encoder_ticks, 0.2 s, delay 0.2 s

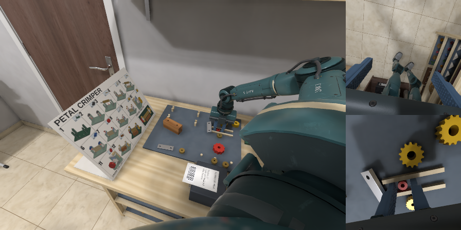R joints 87 83 -126 78 -81 52 52, 340 -588 23, 1 0 -100, -87 -49 -1, 26. L joints 102 76 -87 121 -80 101 -105, 360 329 298, 0 0 -100, 49 -87 0, 110. Torso joints 501. Base. Head -42 41. Camera 92 -56 587, 56 -51 -66, -67 -74 0
3039,2990,617,2931,1131,2637,2641,26,3211,2918,1054,3426,1137,3195,852,110,501,0,0,2048,1570,2514

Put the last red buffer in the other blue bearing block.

3039,2990,618,2931,1131,2637,2641,0,3211,2918,1054,3426,1138,3195,852,110,501,0,0,2048,1570,2514
